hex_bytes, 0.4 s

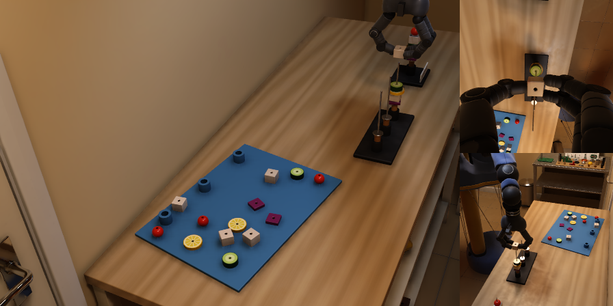R 386 688 1352, 0 100 -1, 88 0 -47, 24, tips 0 -25 159, 15 21 160, -15 21 160. Base. Camera 897, -5 58 81, 100 8 0

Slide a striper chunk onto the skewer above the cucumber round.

815805838800800800F17800800800800800800800800800800800800
